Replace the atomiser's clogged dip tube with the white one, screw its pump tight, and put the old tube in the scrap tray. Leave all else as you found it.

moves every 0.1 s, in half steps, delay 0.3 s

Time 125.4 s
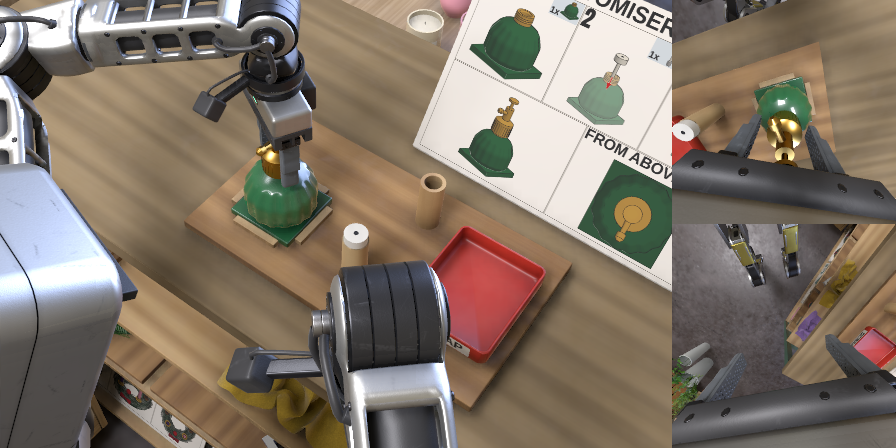C553 R509659315500600500483500599110e513637250 L484695426500600500459500591062e413651422

L500500500500500500490
L500500500500500500490
L500500500500500500490
hold
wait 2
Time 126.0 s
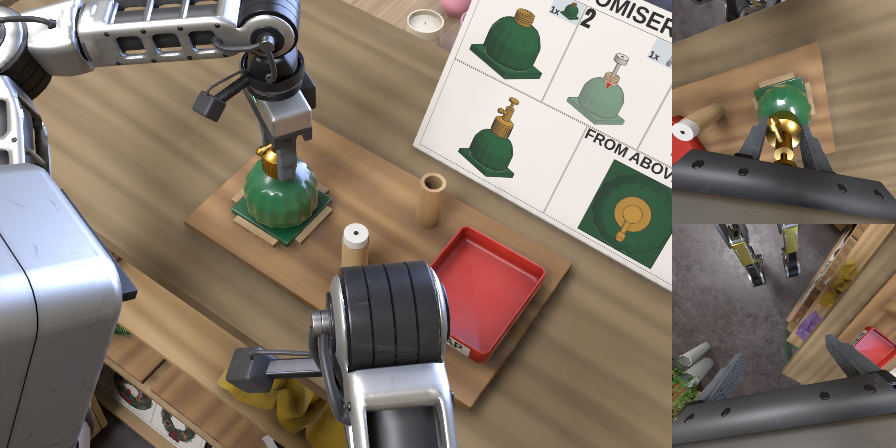C553 R509659315500600500483500599110e513637250 L484695426500600500459500591042e413651422

hold
L500500500500474500500
L500500500500444500500
L500500500500418500500
L500500500500402500500
L500500500500396500500
L500500500500394500500
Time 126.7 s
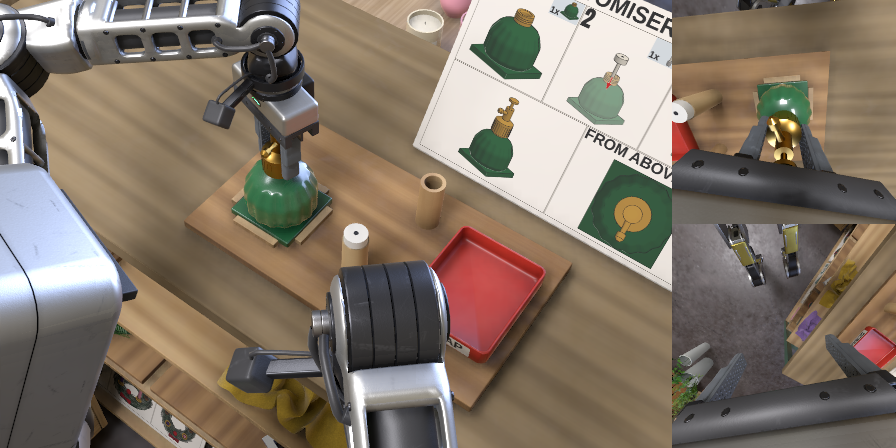C553 R509659315500600500483500599110e513637250 L484695426500600500428500570042e413648421

L500500500500394500500e502462482
L500500500500394500500
L500500500500394500500
L498500499500394500500
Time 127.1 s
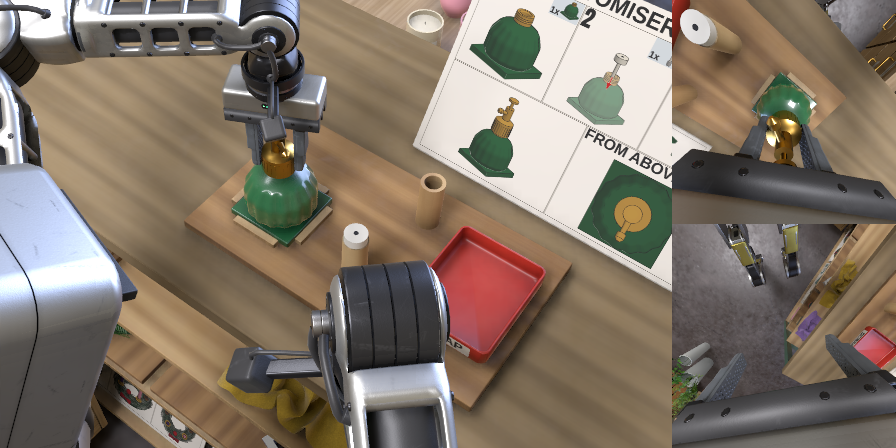C553 R509659315500600500483500599110e513637251 L485695426500600500400500498042e413641418

L498500499500394500500
L498500499500394500500
L498500499500394500500e512458474
L498500499500394500500
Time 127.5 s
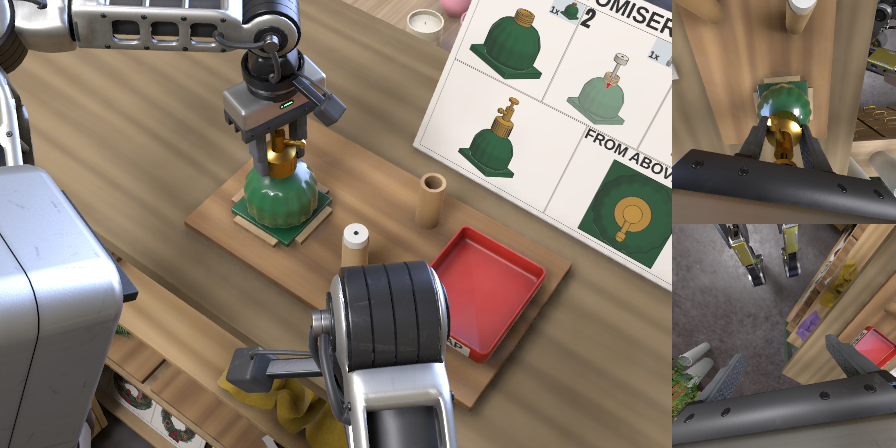C553 R509659315500600500483500599110e513637251 L485695426500600500432500426042e413634414

L498500499500394500500
L498500499499394502500e513472480
L498500499499394502500e507484488
L498500499500396500500e503494495
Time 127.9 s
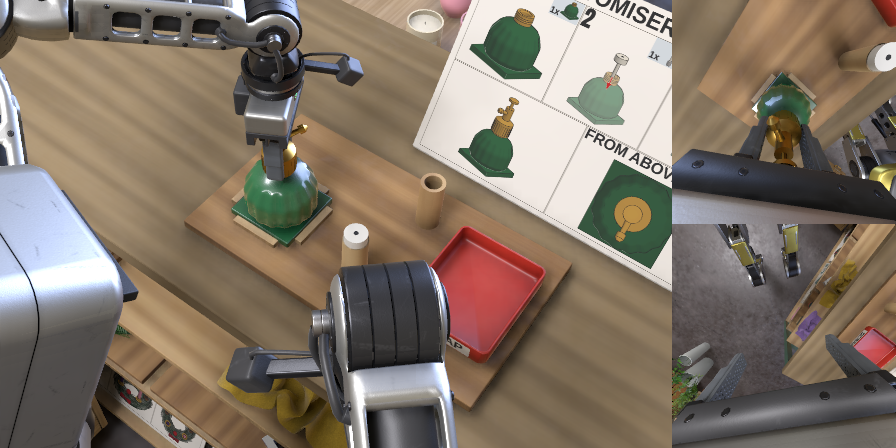C553 R509659315500600500483500599110e513637251 L485695426500600500516500401042e416625409

L498500499500396500500e499502502
L498500499500394500500e498504503
L498500499500394500500e500500500
L498500499500394500500e501498498
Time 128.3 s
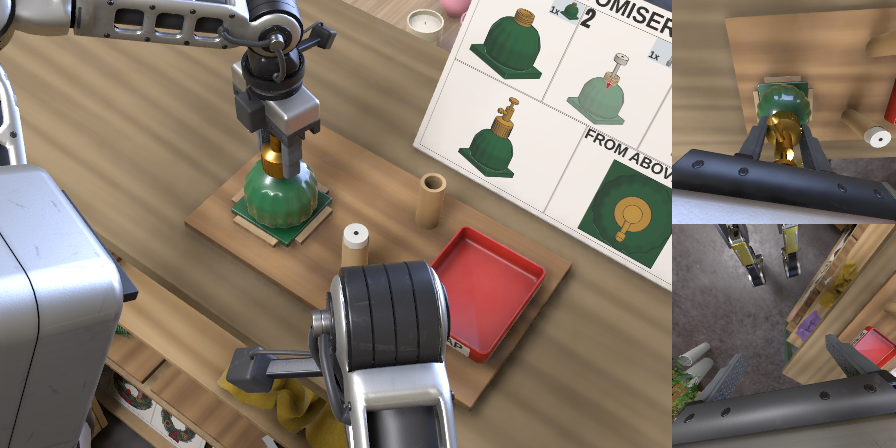C553 R509659315500600500483500599110e513637251 L485695426500600500582500443042e417623407

L498500499500394500500e499502502
L499500497500394500500e499504502
L499500497500394500500e500500500
L501500498500394500500e501498498
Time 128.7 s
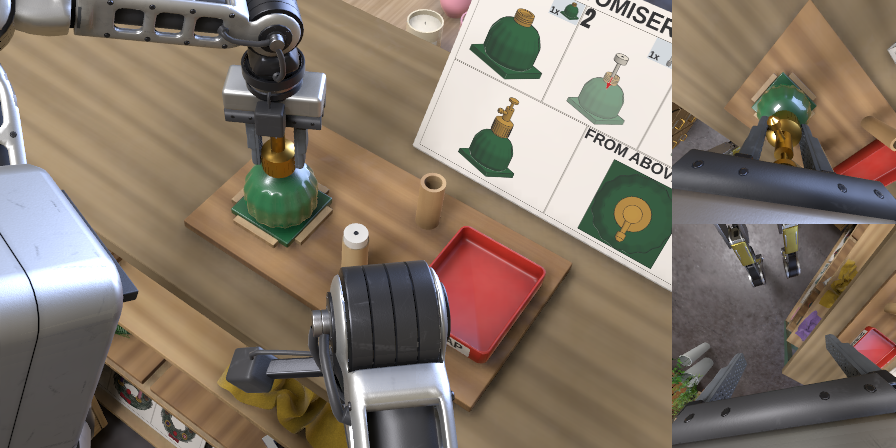C553 R509659315500600500483500599110e513637251 L484695426500600500600500509042e417623407

L500500500498394499500e499500502
L500500500500396500500e503492492
L501500498500412500500
L501500498500432500500
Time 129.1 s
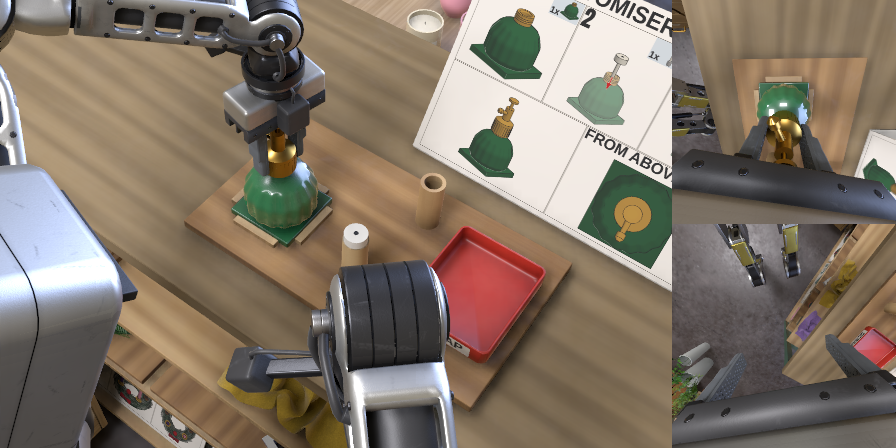C553 R509659315500600500483500599110e513637251 L484694426500600500555500584042e417623407

L500500500500460500500
L500500500500482500540
L500500500500494500540
L500500500500500500534
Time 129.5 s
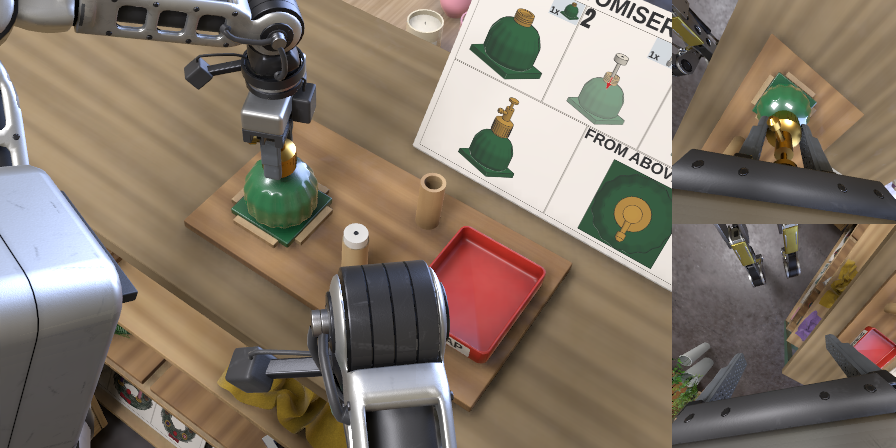C553 R509659315500600500483500599110e513637251 L484694426500600500516500599042e419619404

hold
hold
hold
hold
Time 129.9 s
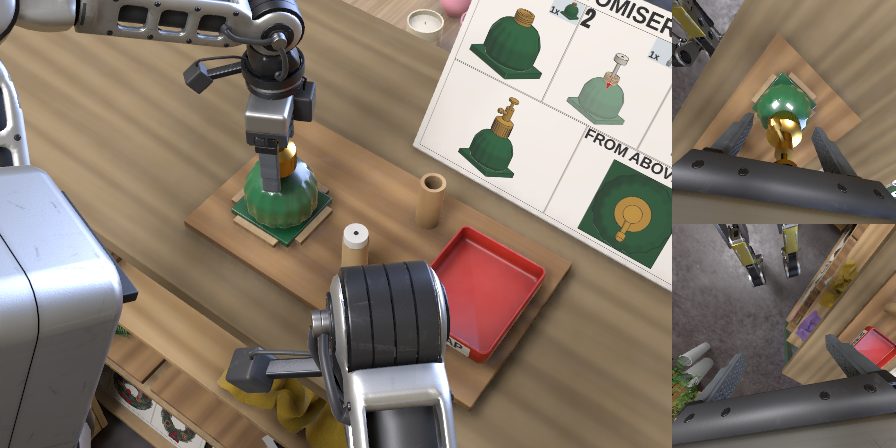C553 R509659315500600500483500599110e513637251 L484695426500600500513500599085e419619403

hold
L500500500500526500500
L500500500500556500500
L500500500500580500500
L500500500500596500500
L500500500500604500500
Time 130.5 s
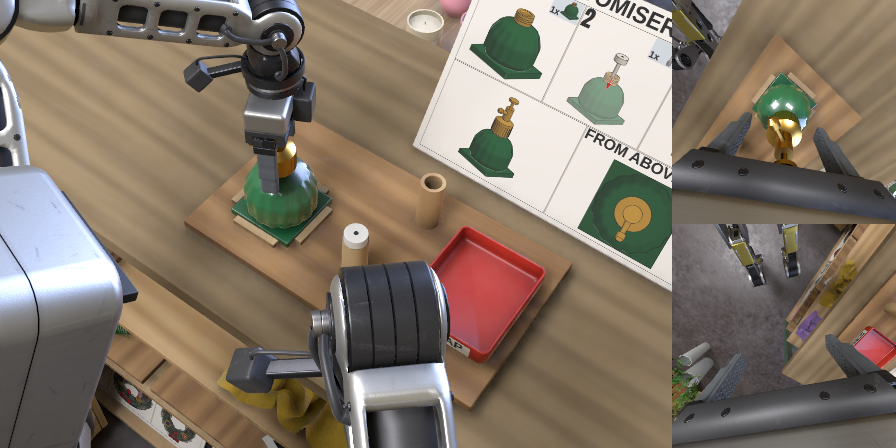C553 R509659315500600500483500599110e513637251 L484694426500600500533500594086e418621405

L500500500500604500500
L500500500500604500500
L500500500500604500500
L500500500500606500500
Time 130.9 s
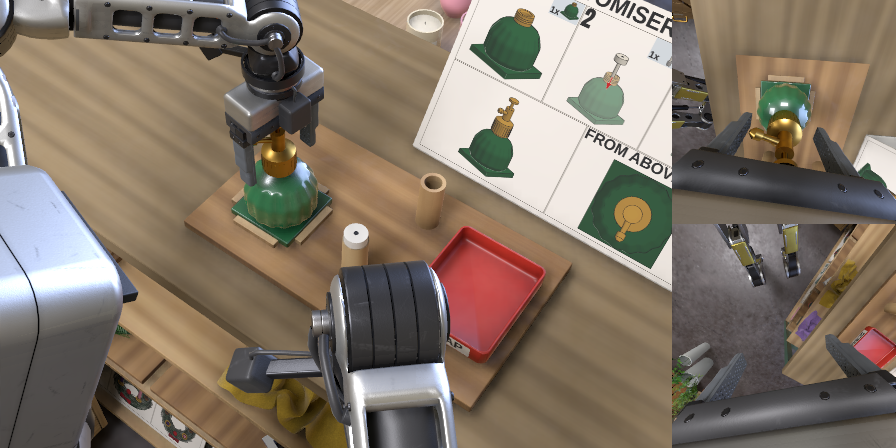C553 R509659315500600500483500599110e513637251 L484694426500600500589500546086e415629411

L500500500500606500500
L500500500500604500500
L500500500500604500500
L500502500500604500500
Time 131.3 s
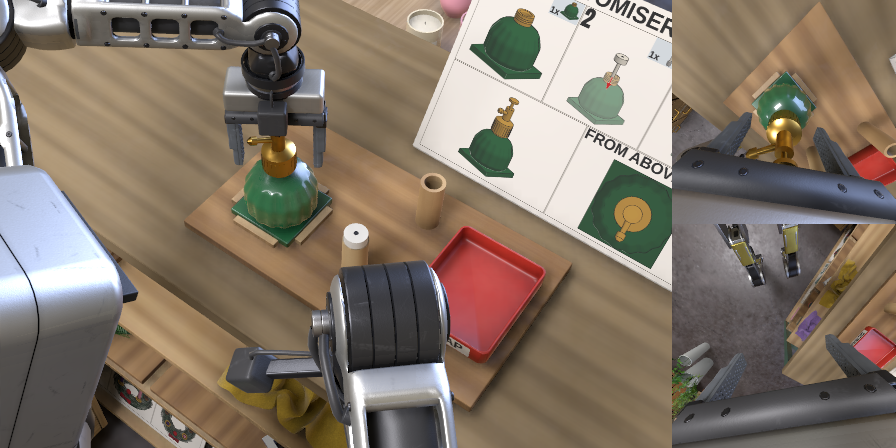C553 R509659315500600500483500599110e513637251 L484694426500600500595500468086e413637416

L500500500500604500500
L500500500500606500500
L500500500500606500500
L500502500500604500500
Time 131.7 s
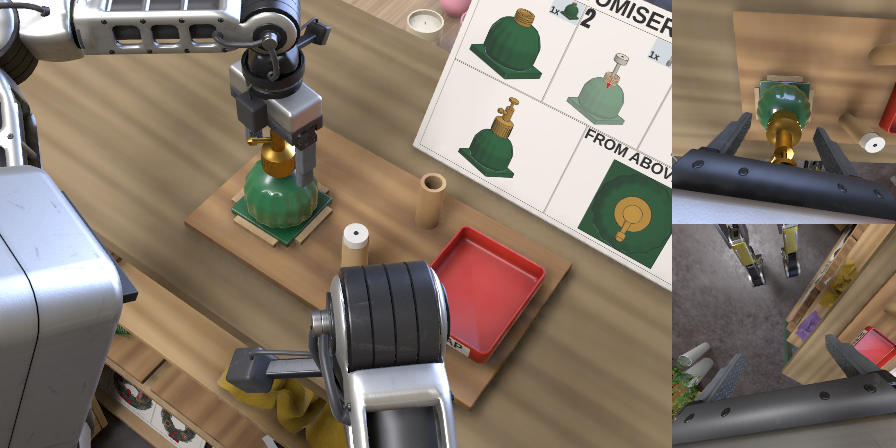C553 R509659315500600500483500599110e513637251 L485694426500600500553500415086e413645420

L500500500500604500500
L500500500500604500500
L500500500500604500500e499504502
L498500499500606500500
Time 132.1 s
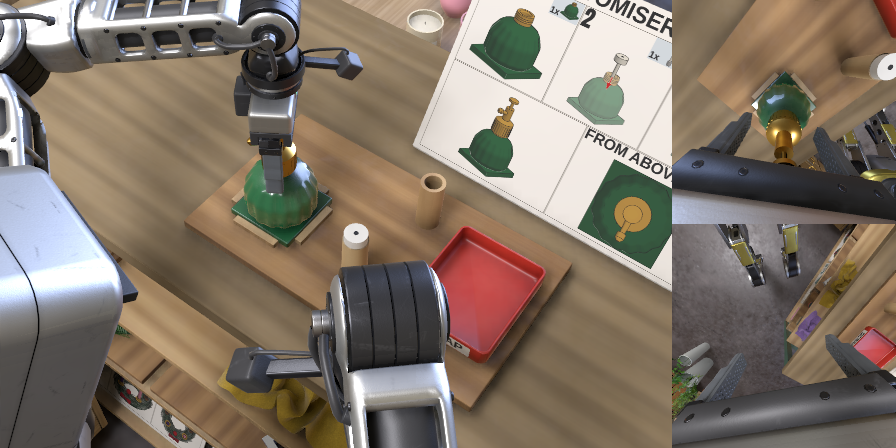C553 R509659315500600500483500599110e513637251 L484694426500600500466500406086e413651422

L498500499500606500500e498496499
L500502500500606500500e499494497
L500500500500604500500
L500500500500604500500e500498500
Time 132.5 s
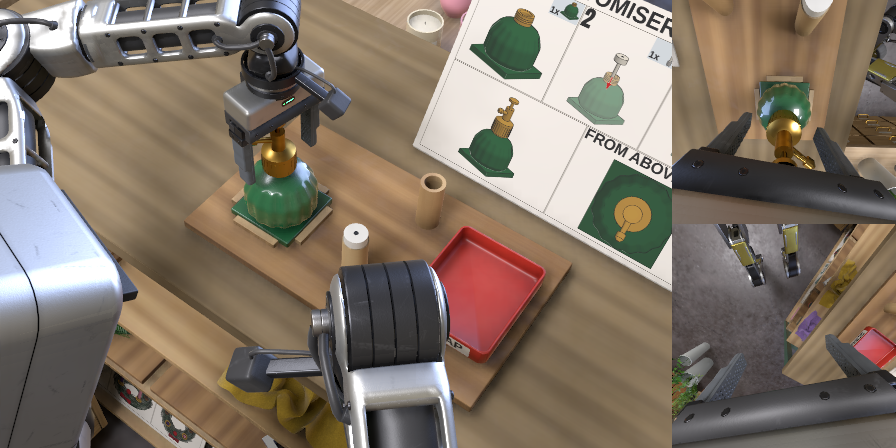C553 R509659315500600500483500599110e513637251 L484694426500600500409500458086e413652423

L500500500500604500500e501492498
L500500500500606500500e502502501
L500500500500602500500e503498499
L500500500500588500500
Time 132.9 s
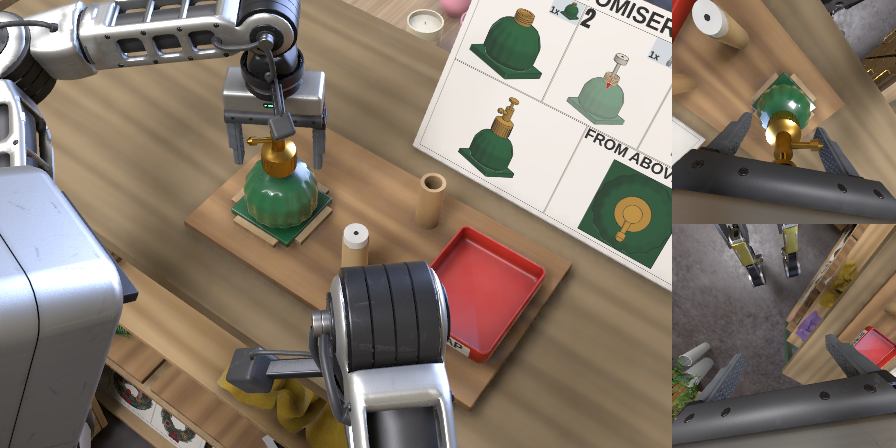C553 R509659315500600500483500599110e513637251 L484694426500600500406500535086e413652423

L500500500500568500500
L500500500500538500500
hold
hold
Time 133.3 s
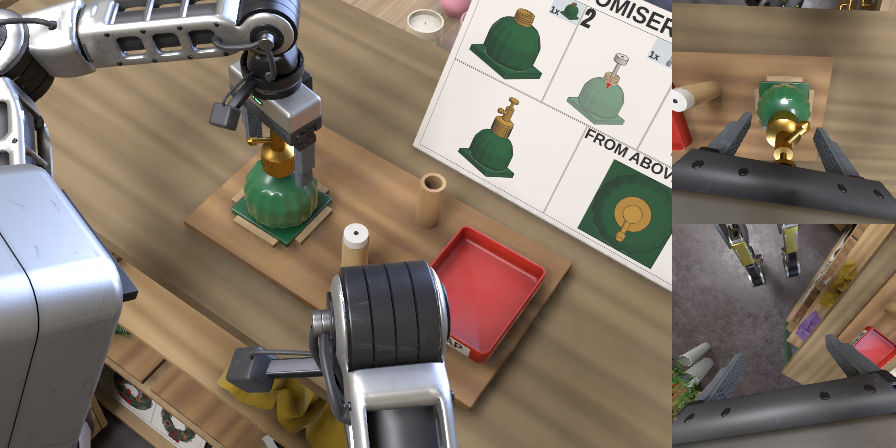C553 R509659315500600500483500599110e513637251 L484694426500600500443500582086e413653423

L500500500500500500460
L500500500500500500460
L500500500500498500460
L500500500500498500460
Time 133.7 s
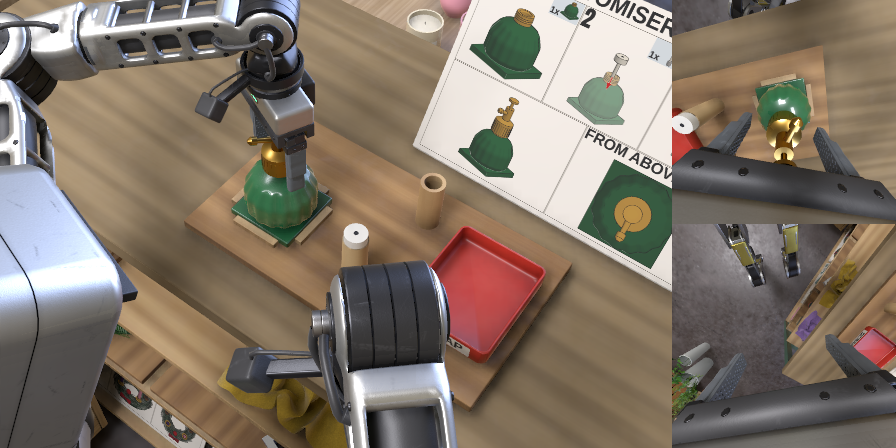C553 R509659315500600500483500599110e513637251 L484694426500600500453500588086e413654423

L500500500500496500490
L500500500500474500490
L500500500500446500490
L500500500500420500500e498474492
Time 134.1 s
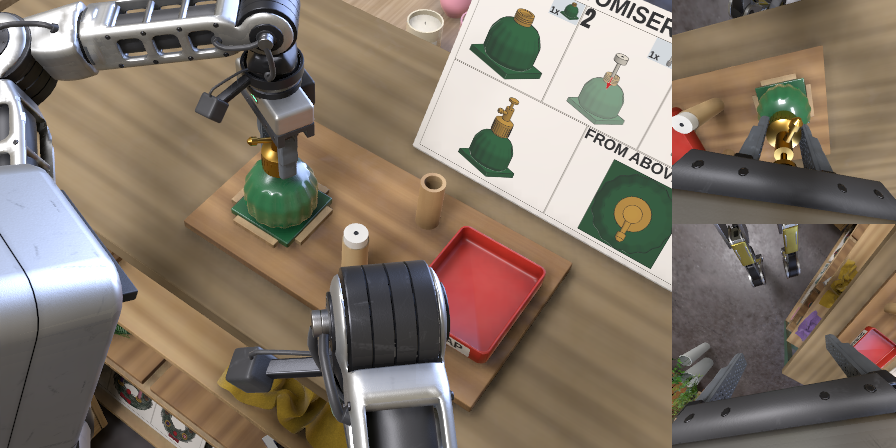C553 R509659315500600500483500599110e513637251 L484694426500600500452500588042e413653423

L500500500500404500500
L500500500500396500500
L500500500500394500500
L500500500500396500500
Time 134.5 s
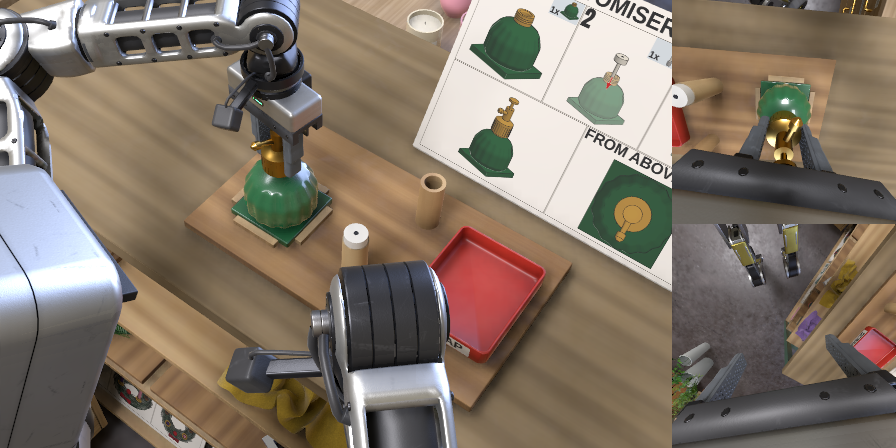C553 R509659315500600500483500599110e513637251 L484694426500600500418500557042e413649421

L500500500500396500500e501464484
L500500500500394500500
L499500502500394500500
L499500502500394500500
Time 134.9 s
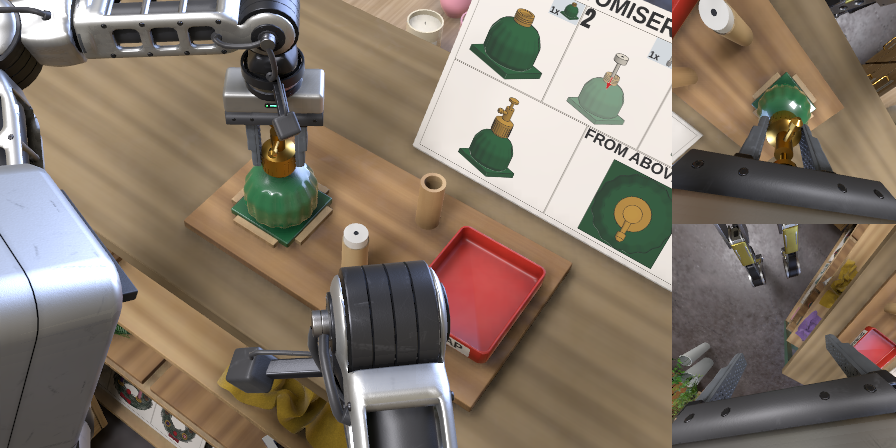C553 R509659315500600500483500599110e513637251 L485694426500600500402500481042e413642419

L497500501500394500500
L498500499500394500500e508458477
L498500499499394502500
L498500499500394500500
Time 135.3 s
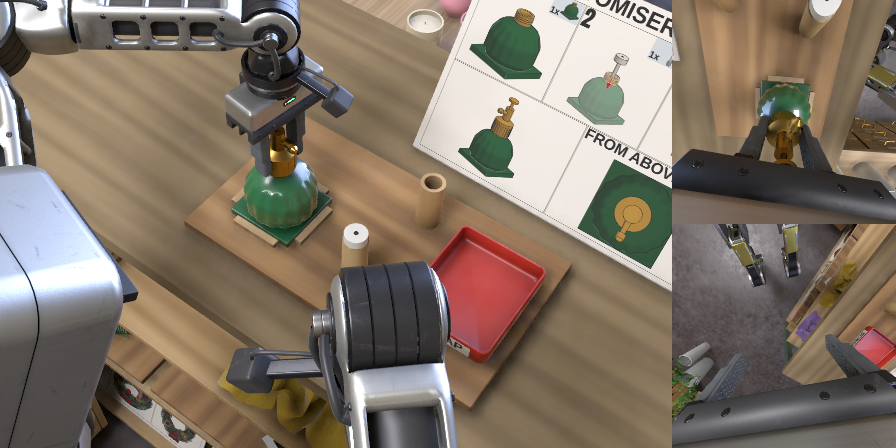C553 R509659315500600500483500599110e513637251 L485694426500600500454500411042e413635415

L498500499500396500500
L498500499499396502500
L498500499499394502500e511478483
L498500499500394500500e500496496
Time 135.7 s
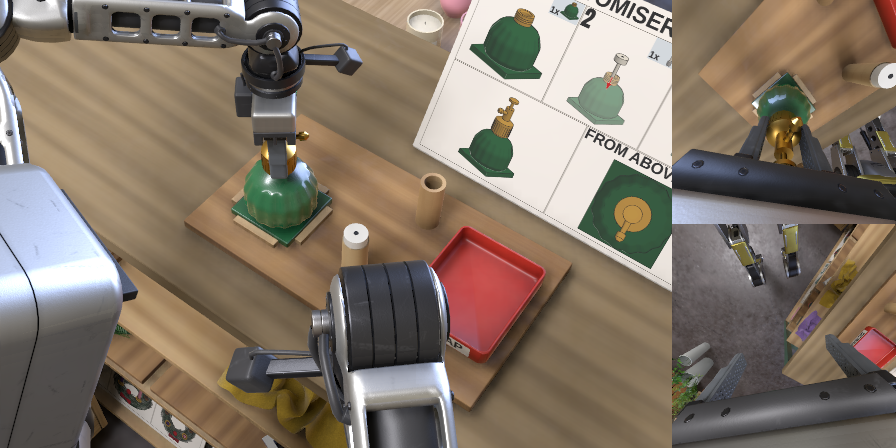C553 R509659315500600500483500599110e513637251 L485694426501600500522500402042e415626409

L498500499500394500500e499504502
L498500499500394500500e500500500
L499500497500398500500e500498500
L499500497500414500500
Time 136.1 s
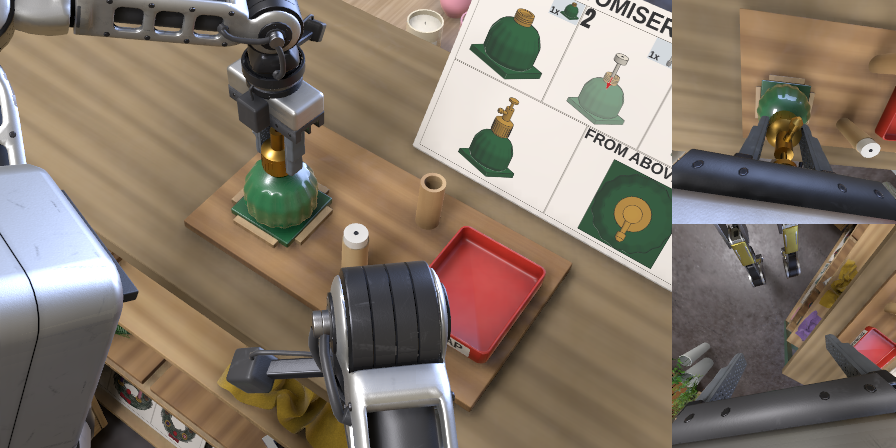C553 R509659315500600500483500599110e513637251 L485694426500600500590500457042e416623407

L499500497498432499500e499502502
L501500498500458500500
L501500498500484500540
L501500498500496500540
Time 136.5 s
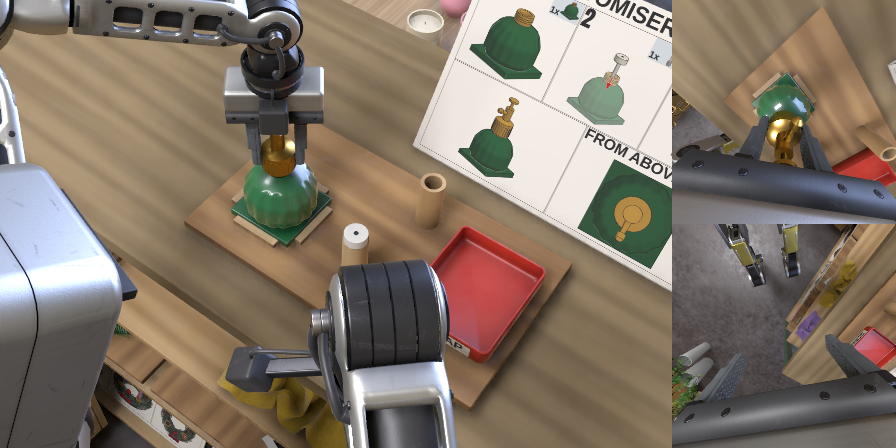C553 R509659315500600500483500599110e513637251 L484694426500600500598500521042e417622407

L500500500500500500534
hold
L500500500
hold
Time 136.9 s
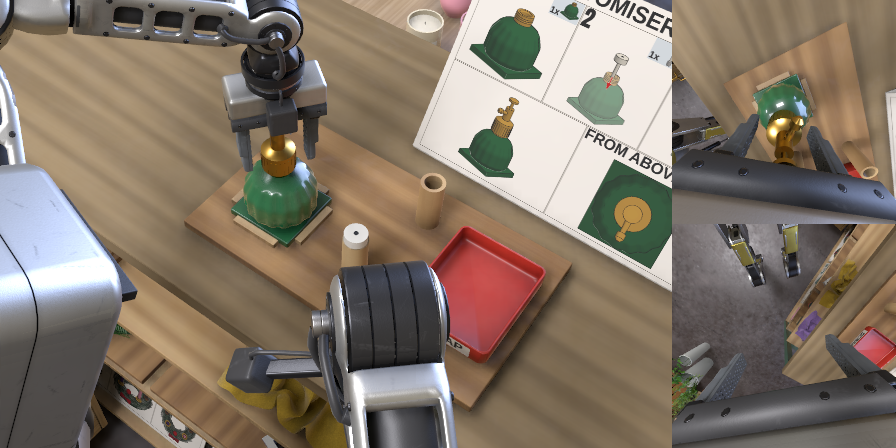C553 R509659315500600500483500599110e513637250 L484694426500600500596500528084e417622407

hold
hold
L500500500500526500500
L500500500500556500500
L500500500500582500500
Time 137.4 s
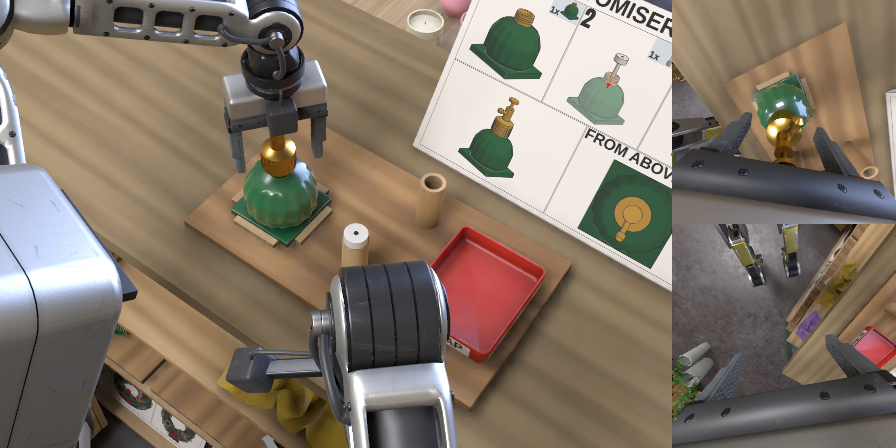C553 R509659315500600500483500599110e513637251 L484694426500600500596500528086e417622407

L500500500500600500500
L500500500500606500500
L500500500500608500500
L500500500500608500500
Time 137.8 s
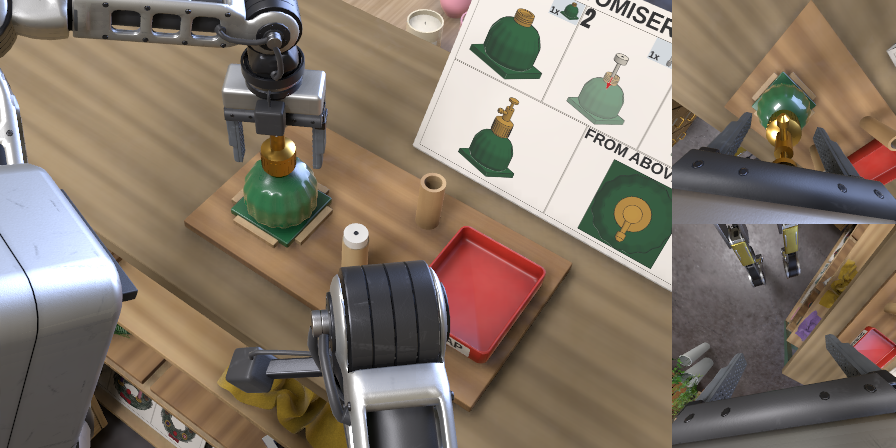C553 R509659315500600500483500599110e513637251 L484694426500600500592500461086e414629411

L500500500500608500500
L500500500500606500500
L500500500500606500500
L500500500500608500500
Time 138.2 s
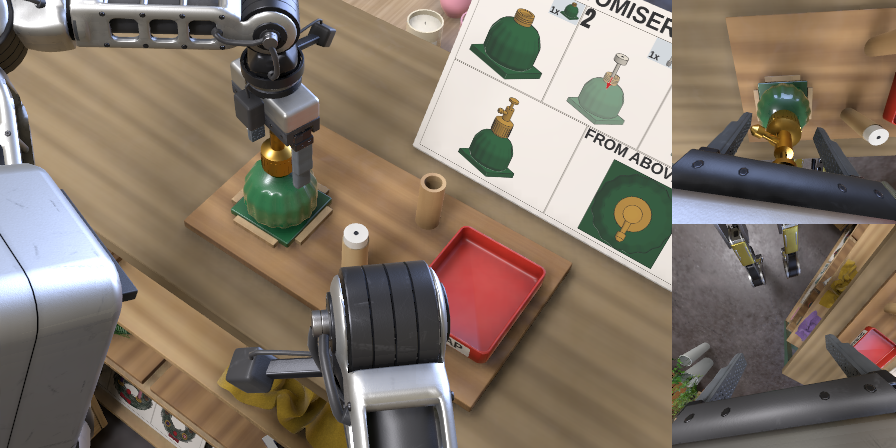C553 R509659315500600500483500599110e513637250 L484694426500600500544500410086e413638417

L500500500500608500500
L500500500500608500500
L500502500502608501500
L500500500502608501500
